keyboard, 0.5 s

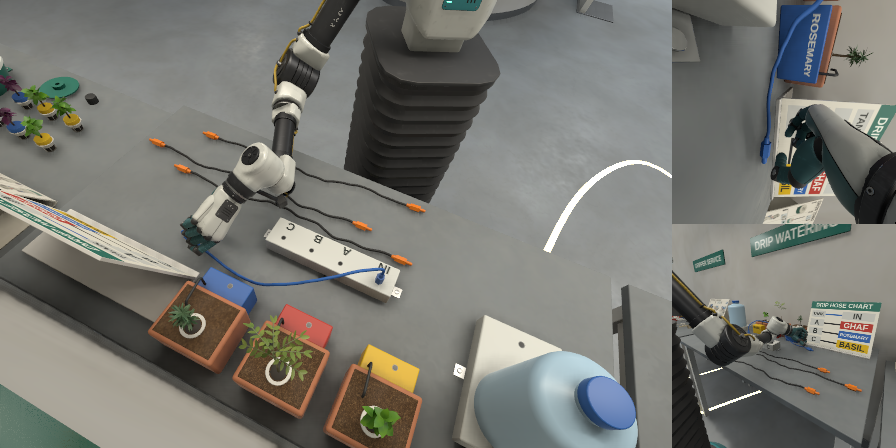R -261 644 377, -80 60 3, -4 0 -100, 16, tips 17 25 106, 17 68 108, 7 43 74, -10 40 66, -21 39 59. Base. Camera 681, 7 83 55, 100 -9 0

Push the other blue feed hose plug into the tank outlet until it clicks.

> a2 r2 e23
